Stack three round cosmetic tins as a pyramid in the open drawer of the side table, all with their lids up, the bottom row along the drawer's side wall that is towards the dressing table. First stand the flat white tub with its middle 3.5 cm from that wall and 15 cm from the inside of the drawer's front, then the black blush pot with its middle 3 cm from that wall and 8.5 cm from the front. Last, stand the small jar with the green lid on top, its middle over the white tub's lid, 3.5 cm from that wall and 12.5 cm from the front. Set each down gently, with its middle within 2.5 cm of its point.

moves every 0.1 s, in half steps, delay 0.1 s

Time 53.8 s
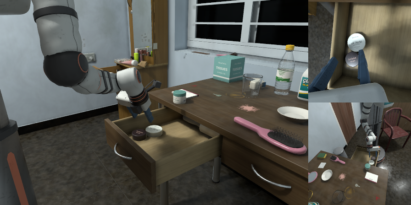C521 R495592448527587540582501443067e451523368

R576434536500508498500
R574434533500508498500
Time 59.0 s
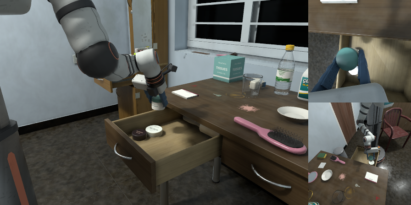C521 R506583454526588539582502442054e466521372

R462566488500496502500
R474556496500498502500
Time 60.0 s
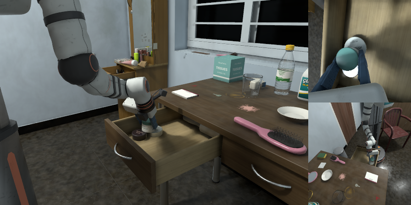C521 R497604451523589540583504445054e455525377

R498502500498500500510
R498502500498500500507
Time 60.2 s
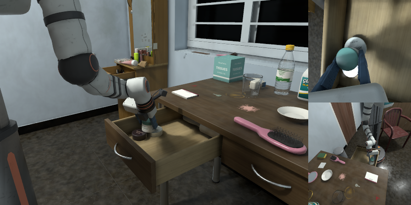C521 R497604451522589540583504445054e455525377

hold
hold
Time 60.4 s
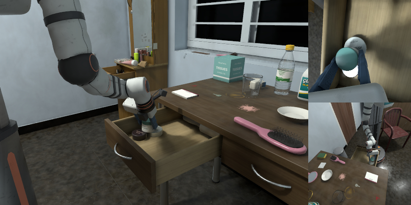C521 R497604451523589539583503445064e454525377

hold
R500496500
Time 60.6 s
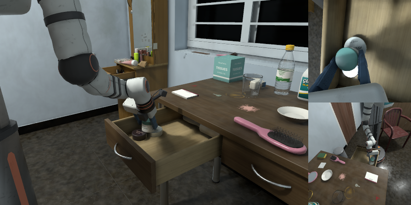C521 R497604451523589539583503445061e454525377

R502490499
R502478499
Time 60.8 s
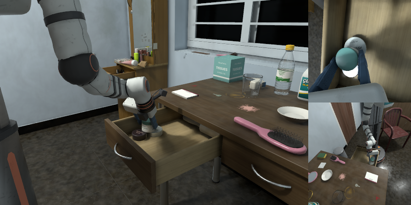C521 R497604451523589539583503445061e455525377

R500462500
R500448500
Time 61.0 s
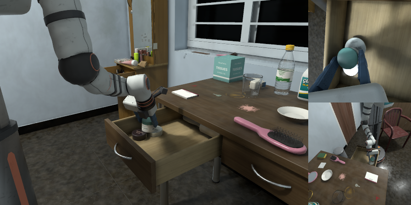C521 R497600451523589539583503445061e455525376

R500440498
R507432498
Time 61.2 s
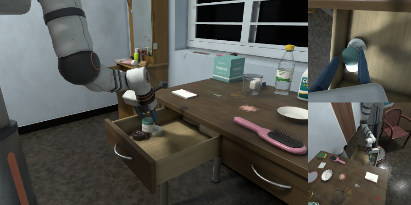C521 R497594451522589539583503445061e457524373

R511426497
R513422497
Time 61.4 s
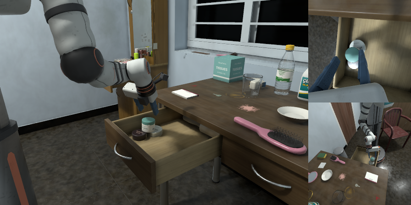C521 R498586450522589539583503445061e460522369

R515426498
R511442499
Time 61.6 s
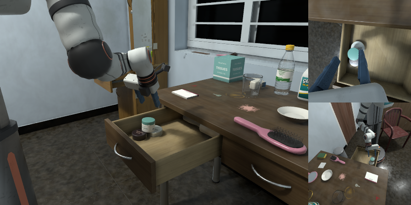C521 R500578450522589539583503445061e465519366

R506462500
R502480500
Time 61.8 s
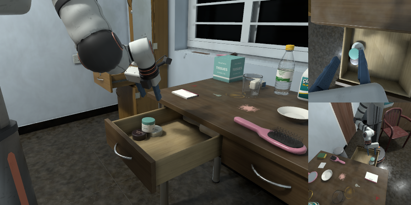C521 R501572449522589539583503445061e471515363

hold
hold
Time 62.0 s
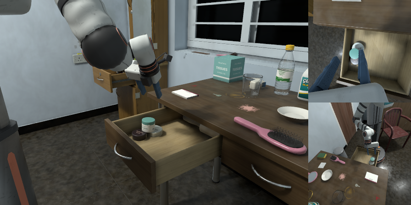C521 R501570449522589539583503445061e474513363

hold
hold
